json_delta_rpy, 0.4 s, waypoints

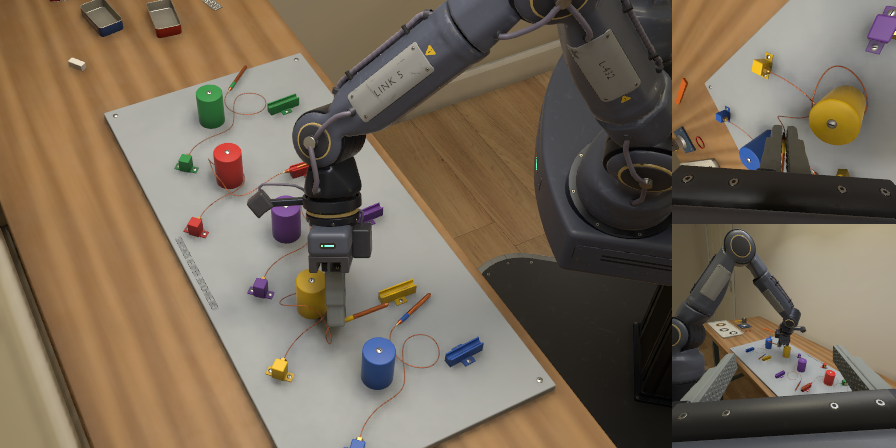R 369 -131 324, 8 99 -7, 98 -6 19, 110. L 412 445 51, -15 51 -85, 5 -85 -52, 5. Camera 292 1122 993, 12 -65 -75, -98 -19 1

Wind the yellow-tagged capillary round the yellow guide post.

{"right": {"rotation": {"roll": 0.0, "pitch": -0.1, "yaw": 0.0}}, "left": {"position": {"x": -12.3, "y": -20.4, "z": -6.4}, "rotation": {"roll": -14.9, "pitch": -10.0, "yaw": 18.4}, "grip": 0.00}}
